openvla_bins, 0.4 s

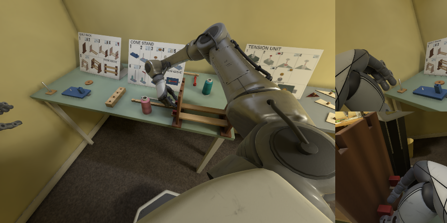R 47 -49 646, 70 57 43, -26 76 -59, 13, tips 15 30 134, 17 71 136, 7 47 79, -11 44 71. L -554 14 409, -8 0 100, 59 80 5, 45, tips 14 -20 134, 25 -81 135, 7 -81 135, -11 -82 132. Base. Head -30 47. Camera 515, 0 -68 -73

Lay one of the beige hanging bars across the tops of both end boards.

129 125 131 128 128 128 30 128 128 128 128 128 128 128 128 128 128 128 128 128 128 128 128 128 128 112 128 128 128 128 128 128 128 128 128 128 128 128 128 128 128 128 128
